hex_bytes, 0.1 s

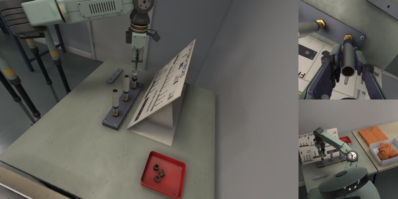R -10 360 562, 0 100 0, -15 0 99, 24. Base. Camera 526, 10 71 70, 99 -14 0

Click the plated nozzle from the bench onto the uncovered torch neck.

7FF7FF817800800800FCF800800800
